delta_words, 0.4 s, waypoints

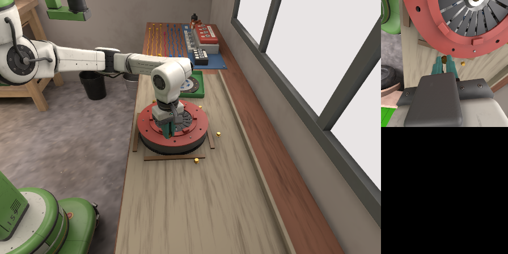R -47 543 552, 1 100 0, 82 0 57, 13. Base. Camera 696, 4 68 73, 100 -6 0

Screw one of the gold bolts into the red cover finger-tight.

R left 75 down 1 away 55 ccw 11 close 5 B500500500
